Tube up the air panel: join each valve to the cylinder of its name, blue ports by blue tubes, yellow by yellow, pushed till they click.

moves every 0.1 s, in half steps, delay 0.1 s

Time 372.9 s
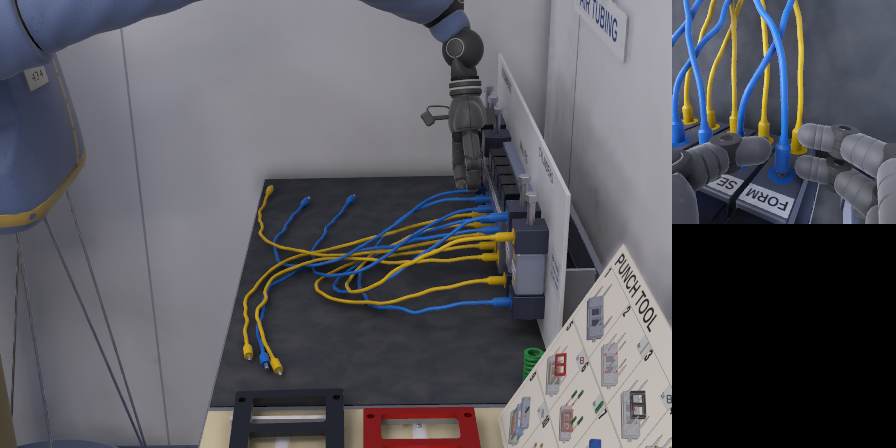C524 R557680697504593465501535593021t500478658i515521660m485521660e474555664

R486502502
R481502502
R483500501
R489498501
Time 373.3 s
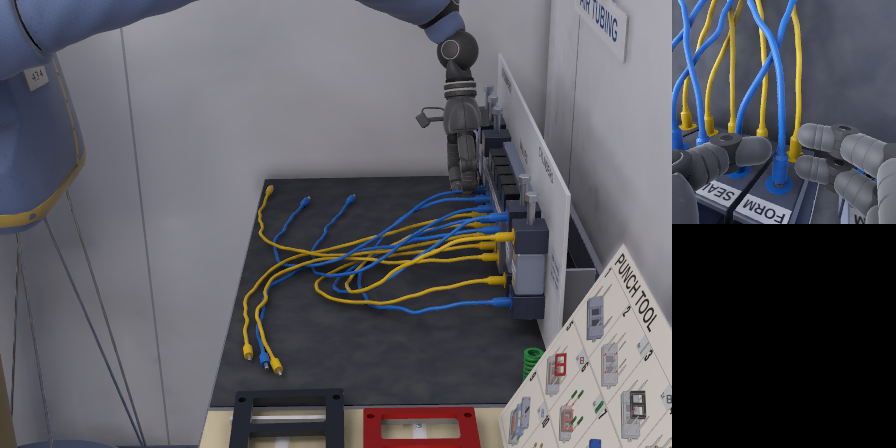C524 R554681697504593464501536593021t500478658i515521660m485521660e474555663

hold
hold
R499498503
Rt500505500i500496500m500496500
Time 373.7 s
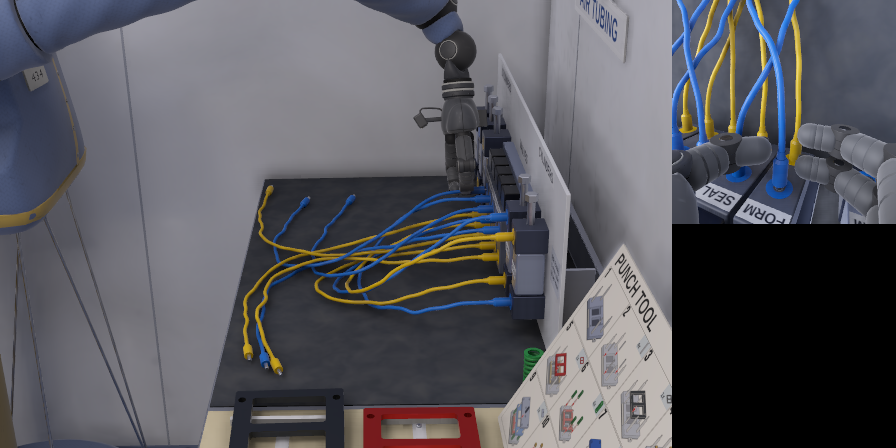C524 R553681697504593464501535593021t500478658i515521660m485521660e474554662

Rt500506500i500495500m500495500
Ri500495500m500495500
Rt500503500i500495500m500495500
Rt500503500i500495500m500495500
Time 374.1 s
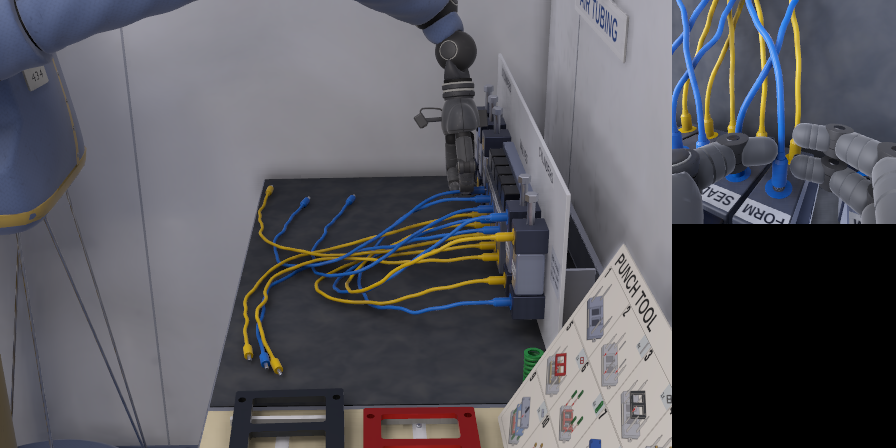C524 R554681697504593464501535593010t500483658i515515660m485516660e474555662

Rt500503500i500495500m500495500
Rt500504500i500495500m500499500
Rt500504500i500495500
Rt500505500i500495500m500500499
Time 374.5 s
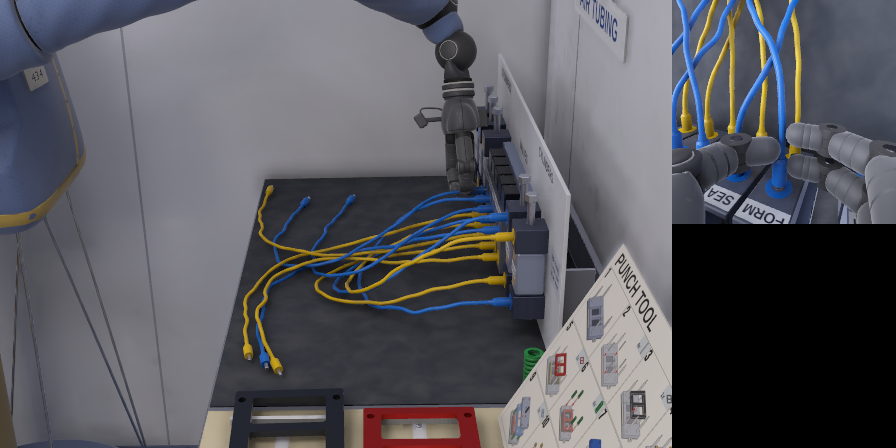C524 R554681697504593464501536593004t500486659i515510660m485514661e474555662

Rt500500499i500495500
Ri500494499
Rt500502498i500498498m500498499
Rt500505498i500498498m500497499
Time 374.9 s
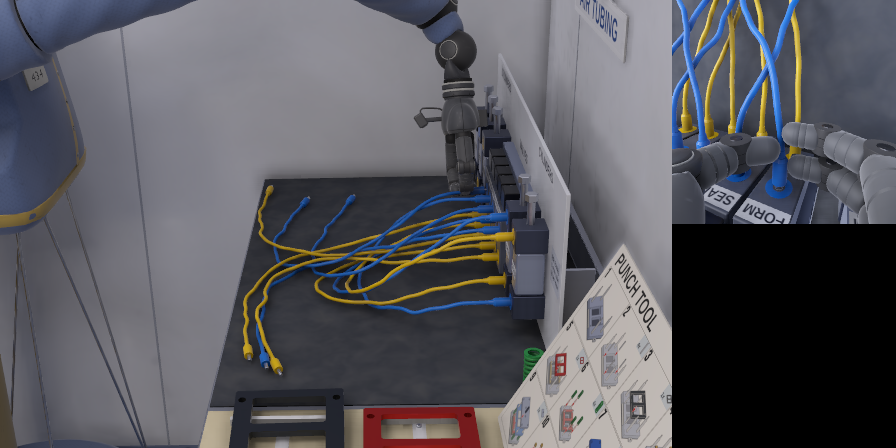C524 R554681697504593465501535593003t500485659i515507661m485514660e474555662

Rt500507497i500497497m500496498
Rt500507496i500495497
R496498502m500496498
Rt500506497
Ri500496498
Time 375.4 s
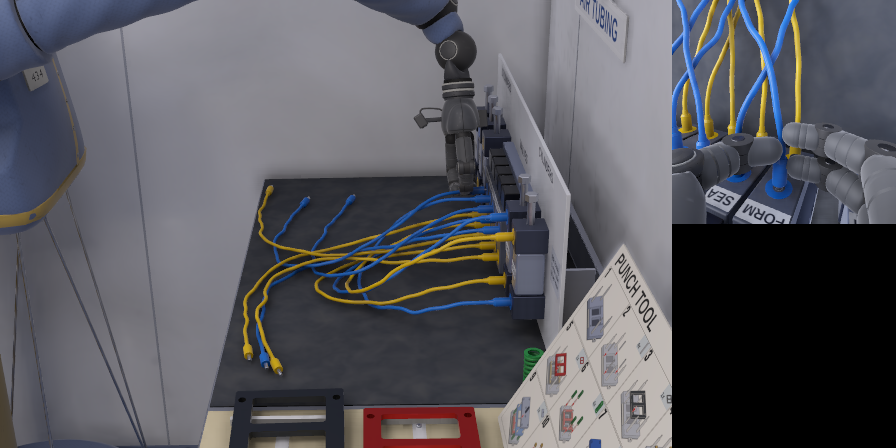C524 R553681697504593464501535593001t500487659i515508660m485513660e474555662

R498496501
hold
R499496503
hold
Rt500505497
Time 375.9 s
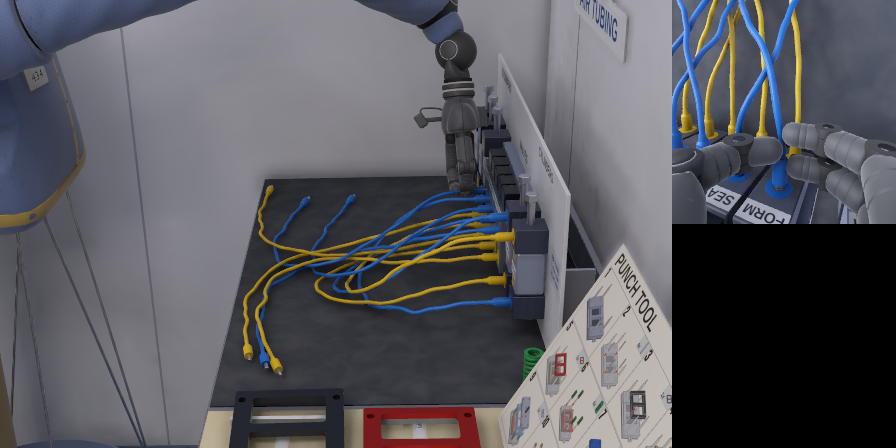C524 R554681697504593464501535593001t500487659i515508660m485513660e474555662

hold
R500498500t500504498i500497499m500497499
Ri500497498
Rt500505497i500496498
Rm500496498
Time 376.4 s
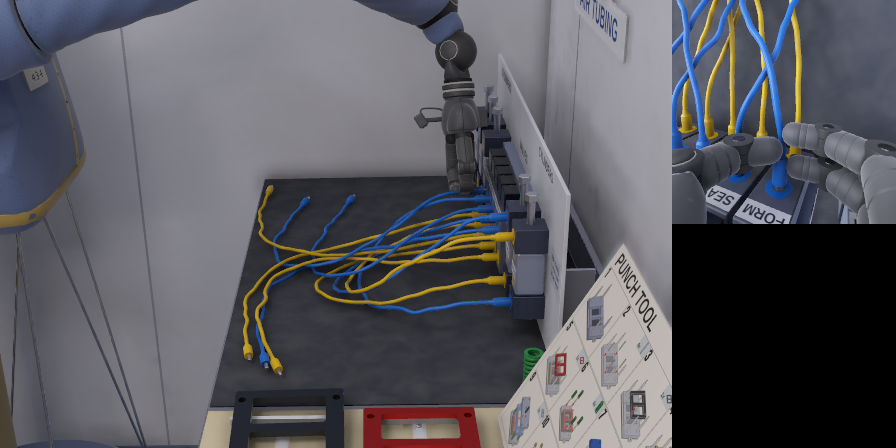C524 R554681697504593464501536593001t500487659i515508660m485513660e474555662

hold
R501498502t500507496i500494497m500495497
R505496502t500511493i500491495m500492496
R509496500t500513492i500489494m500489495
R513496500t500513492
R517496499t500513492m500489495
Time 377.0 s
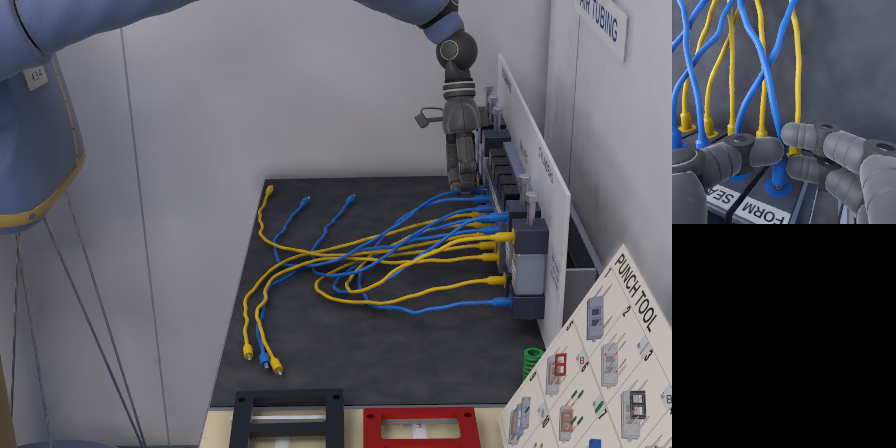C524 R554681697504593464501535593000t500488659i515507660m485513660e474555663

R520496500
R523496498
R517498499i500489494
R517498499
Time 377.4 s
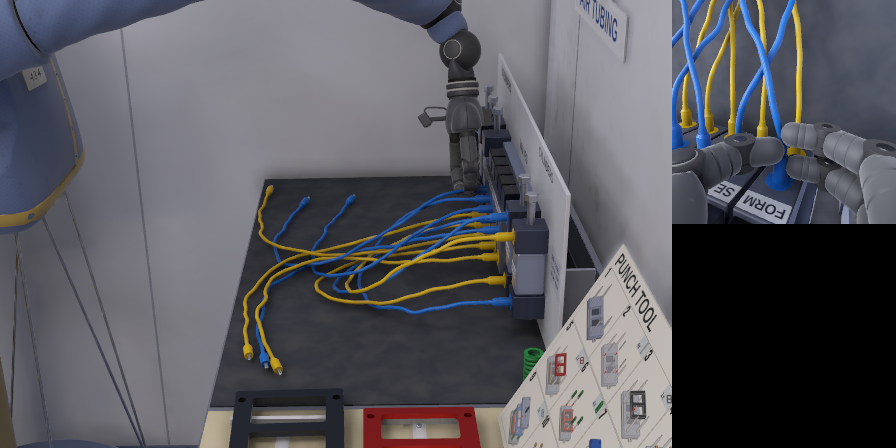C524 R555681697504593465501535593000t500488659i515507660m485513660e474556664

hold
hold
R511498499
R503498501
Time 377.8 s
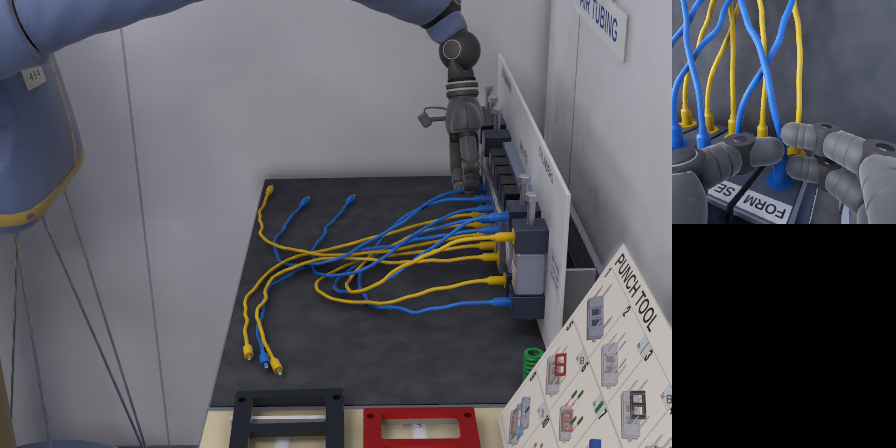C524 R555681697504593465501535593000t500488659i515507660m485513660e474556664

R496500502
R492500502
R492498502
hold
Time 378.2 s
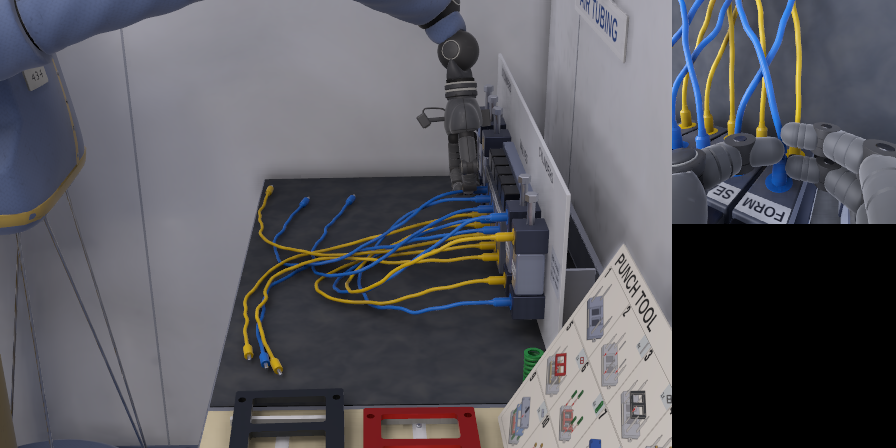C524 R555681697504593465501535594000t500488659i515507660m485512660e474555663

R494498501
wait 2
R496498500t500508494i500495495m500494496
R496498502t500497498i500506498m500502499
R496496502t500490501i500513500m500508501
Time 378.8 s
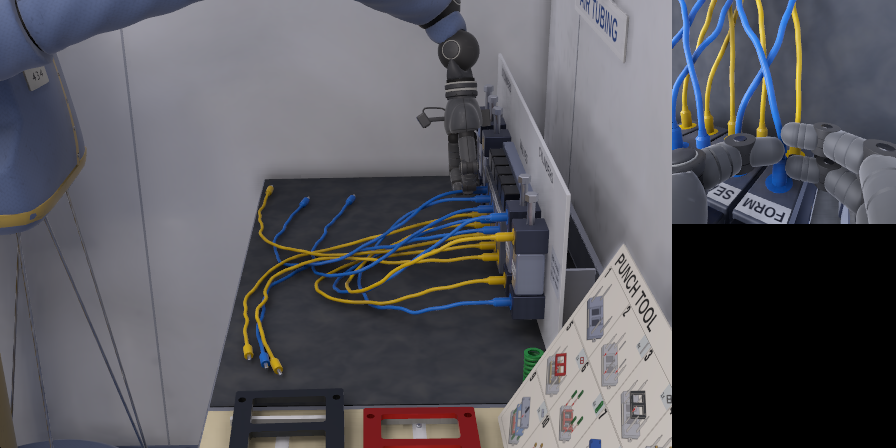C524 R555681697504593465501535593000t500488658i515508659m485513659e474555662

R495492503t500489501i500514501m500508501
R486484509t500491500m500507501
R474476516t500497499i500504500m500503500e493482508
R460466527500496500500
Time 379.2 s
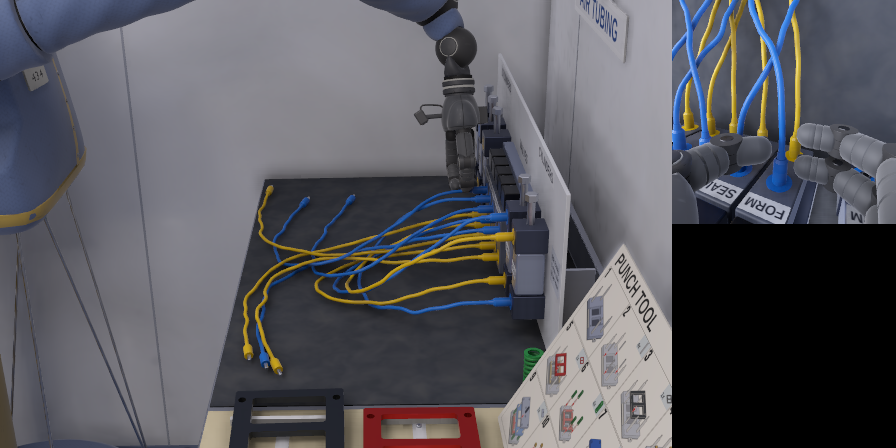C524 R552678698504593465501535593022t500477658i515521660m485521660e473552662

R449462537503490501500t500501500
R442468542505480502500
R443478544508470503500
R445486543510466502500
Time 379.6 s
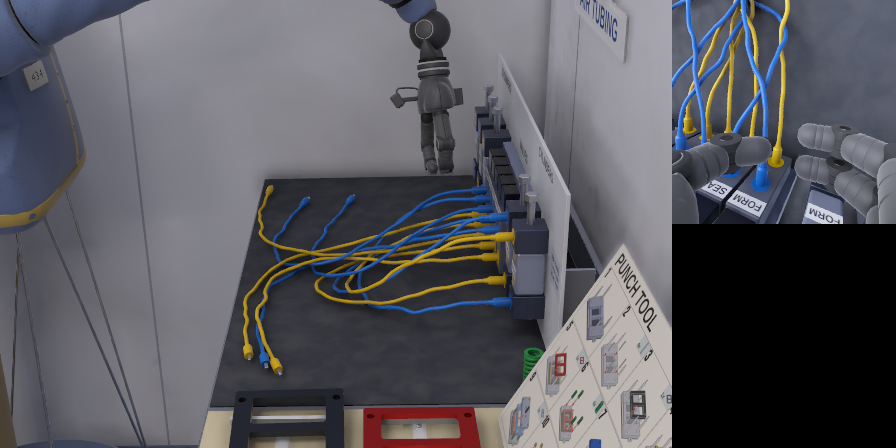C524 R542672706507594468490533594021t500478658i515521660m485521660e470545659

R448492540510466502500
R451496538511466504500e493480470
R456498538511466506500
R457502535510466507500
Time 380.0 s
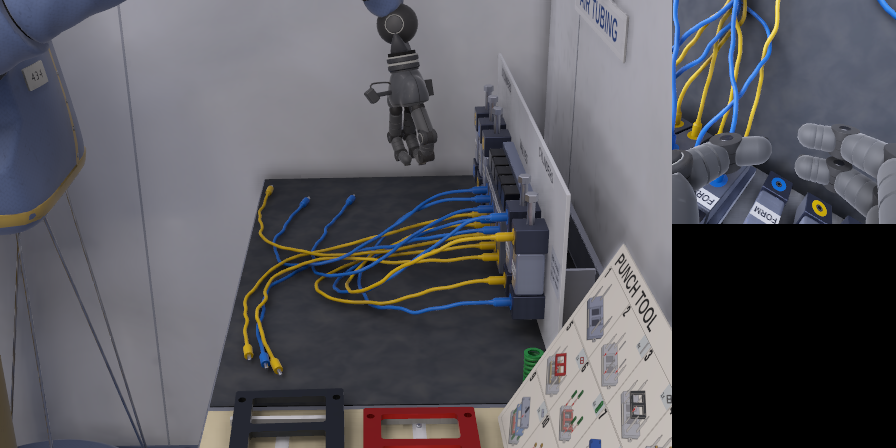C524 R532671714513597477465526590021t500478658i515521660m485521660e468538652

R459506535509466505500
R461506534510464507500
R461506534510464507500
R461508534510466507500e500500485
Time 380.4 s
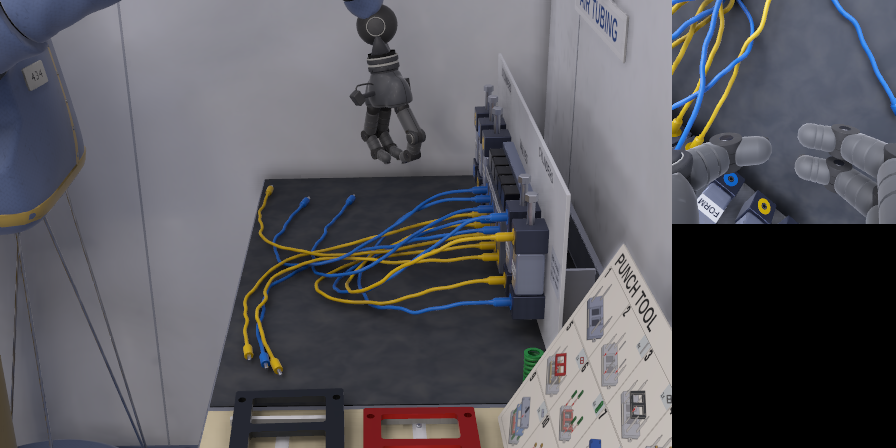C524 R522673723513598489439517577021t500478658i515521660m485521660e467536646

R459512535508466507500
R460514536506466508500
R461516536506466508500
R460520536507466510500
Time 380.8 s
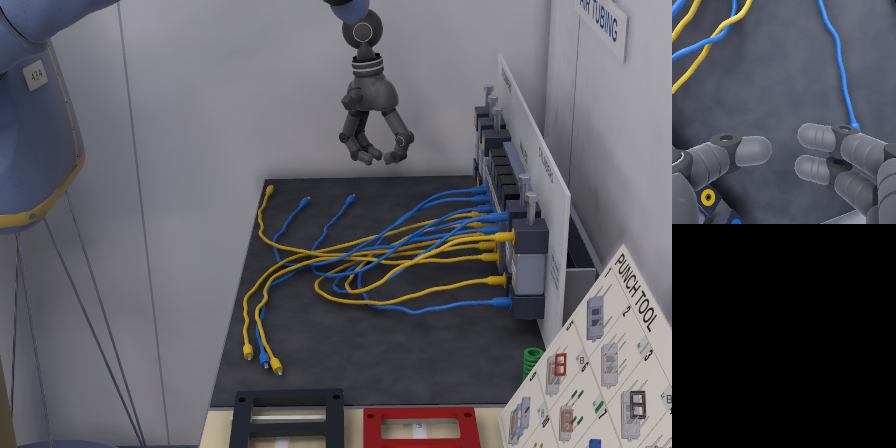C524 R514676730510599496422511562021t500478658i515521660m485521660e467536645

R458524537507464510500
R456532538506464508500
R455538541504468509500e512524521
R456544538503478507500e513528527
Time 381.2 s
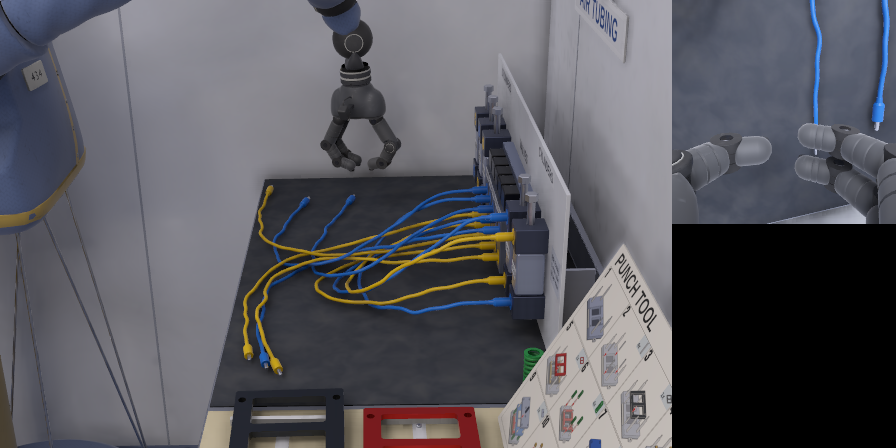C524 R505683738504600502408503539021t500478658i515521660m485521660e468539646

R461546536502488504500
R471546527
R482540517
R491530509
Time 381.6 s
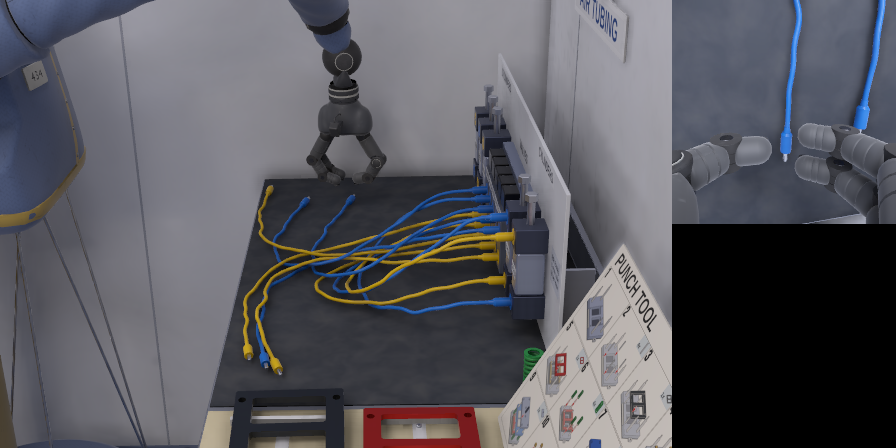C524 R498694744501600503405500532021t500478658i515521660m485521660e471546653

R495520504
R496508502
hold
hold
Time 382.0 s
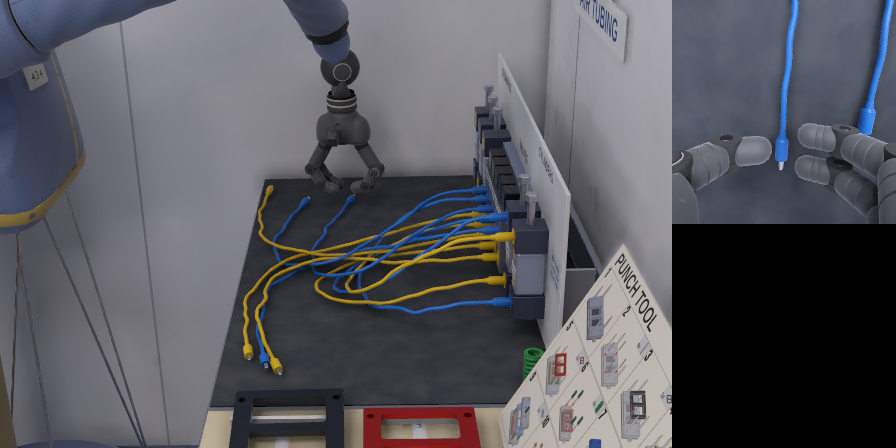C524 R497697745501600503405500532021t500478658i515521660m485521660e472549653

R499498503
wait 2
R500500500
R501500502
hold
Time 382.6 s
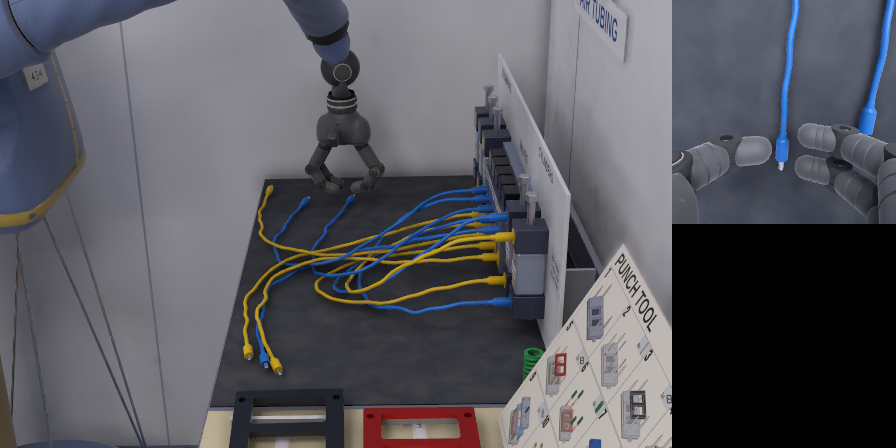C524 R498697745501600504405500532021t500478658i515521660m485521660e472549653

hold
hold
R496508500500498500500
R495518498
R497524497
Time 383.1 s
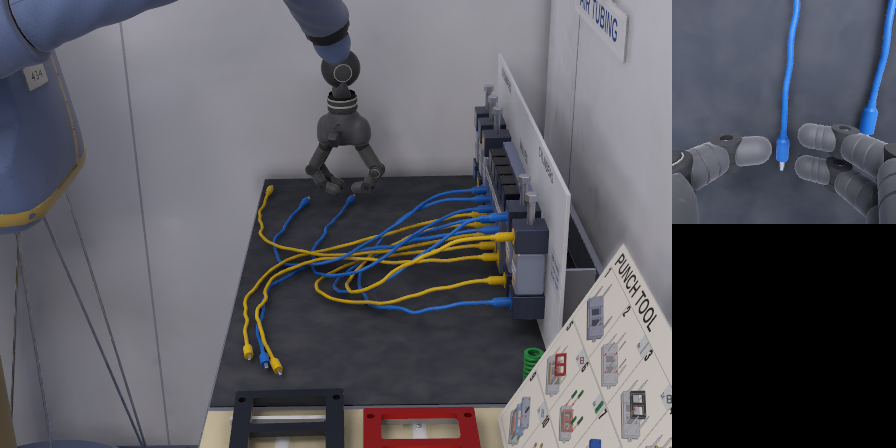C524 R498698745501600504405500531021t500478658i515521660m485521660e473550653

R497526499500498500500
R496524502e505518511
R497520503
R499510503
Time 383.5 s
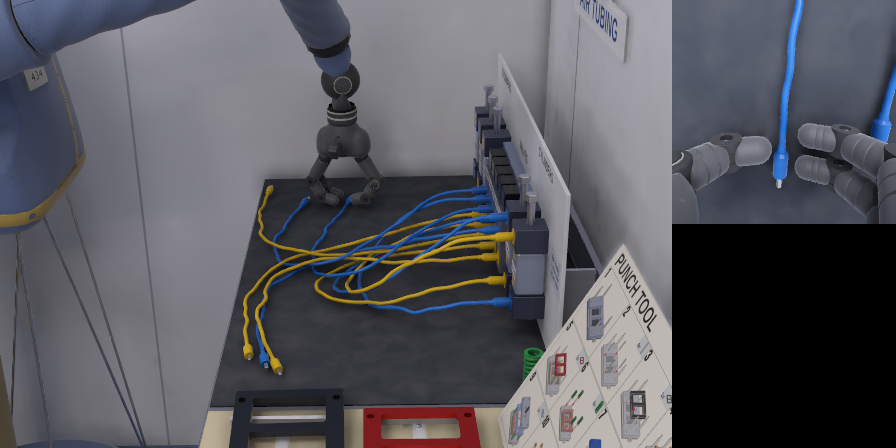C524 R497704744501600504405499530021t500478658i515521660m485521660e474554655

hold
hold
hold
Rt500505500i500496500m500495500
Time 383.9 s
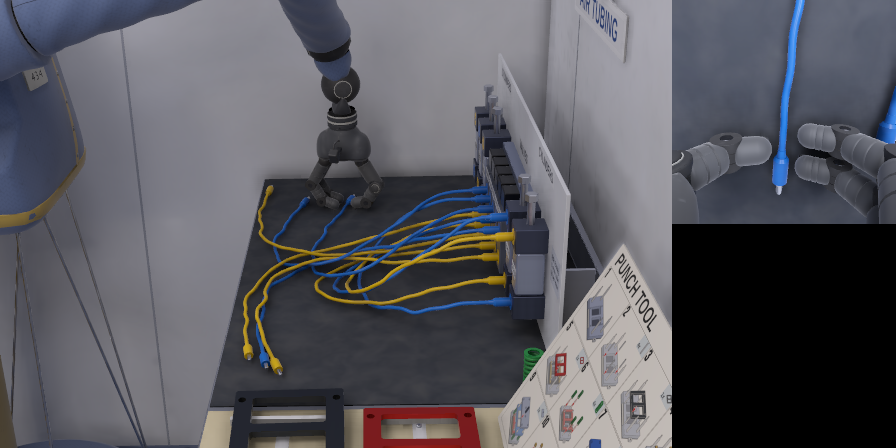C524 R497705744501600504405499530021t500478658i515521660m485521660e474554654

R500500500
R500502500i500496500m500495500
Rt500503500i500496501m500495500
Rt500503500i500496501m500495500
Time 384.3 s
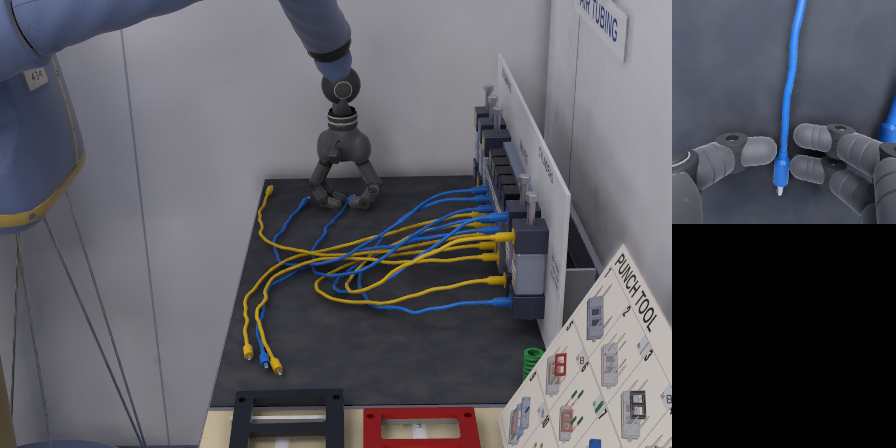C524 R498705744501600504405499530011t500483658i515516659m485515660e474554654

Rt500503500i500496501m500495500
R498498501t500503500i500496501m500495500
R498496501t500504500i500496501m500501500
R499490503t500504500i500495501m500501500
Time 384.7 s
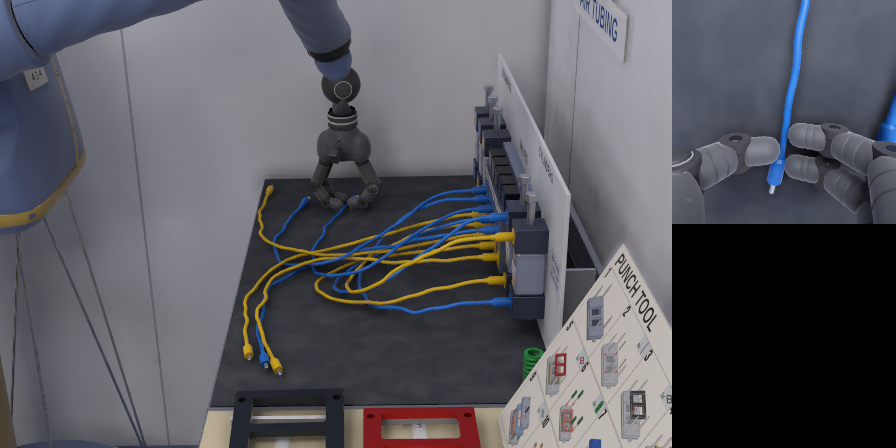C524 R498705744501600504405499530004t500485659i515512660m485512661e474554654

R499484503t500500499i500495500
R496474502t500499499i500494499
R496466502i500493499
R499460503i500494499
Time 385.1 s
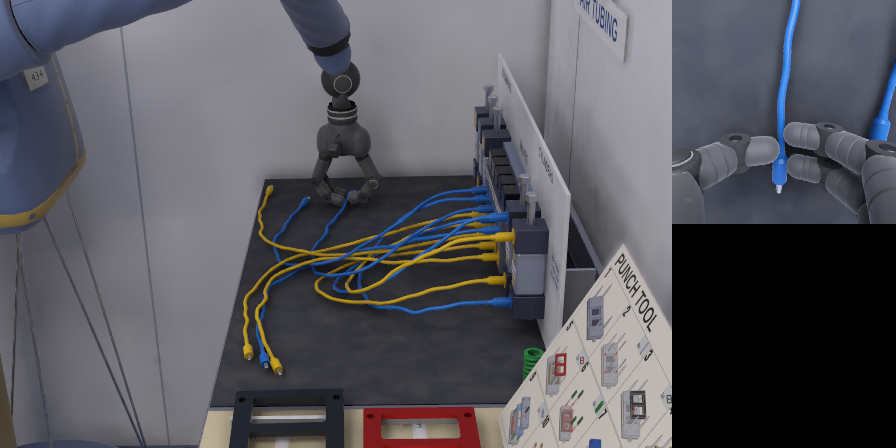C524 R498700744501600504405500530004t500484659i515508661m485513661e473551653

R499460503t500504498i500499498m500497498
R496474502t500506497i500498497m500496498
Rt500508497i500497497m500495498
R499498503
